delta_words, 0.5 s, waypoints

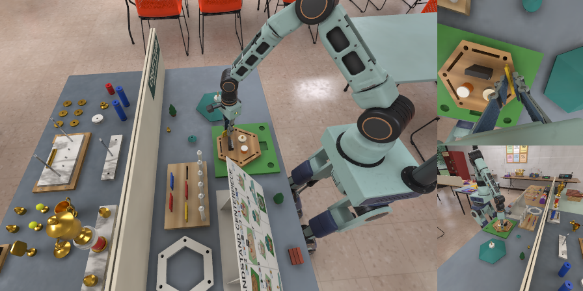R 26 830 675, -1 100 0, -57 -1 82, 15. Base. Camera 1659, -2 82 58, 100 2 0

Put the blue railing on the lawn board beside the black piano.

R up 19 B500500500
